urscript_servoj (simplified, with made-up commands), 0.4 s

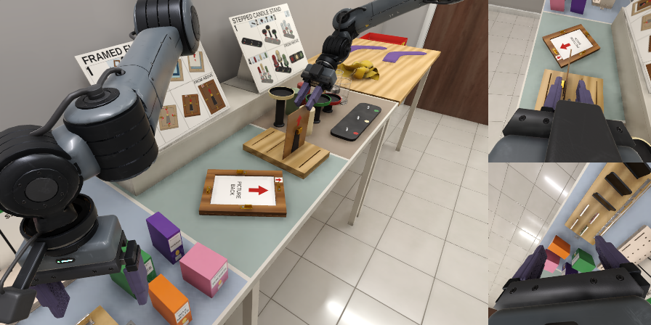R joints 35 -8 1 52 49 -83 120, 599 -227 210, 2 4 -100, 25 -97 -3, 94. L joints -43 38 -86 98 61 10 4, -78 79 188, 63 -45 -64, -58 -81 0, 31. Torso joints 687. Base. Camera 796 -18 589, -80 -8 -59, -10 99 0
right: servoj([0.6150, -0.1332, 0.0205, 0.9014, 0.8555, -1.4558, 2.0938])
right: rq_move(0)
left: servoj([-0.7473, 0.6647, -1.4959, 1.7179, 1.0676, 0.1741, 0.0652])
left: rq_move(172)
set_torso([0.687])
set_base([0.000, 0.000, 0.0000])

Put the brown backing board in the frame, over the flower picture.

left: servoj([-0.7447, 0.6625, -1.4936, 1.7161, 1.0643, 0.1708, 0.0651])
left: rq_move(255)
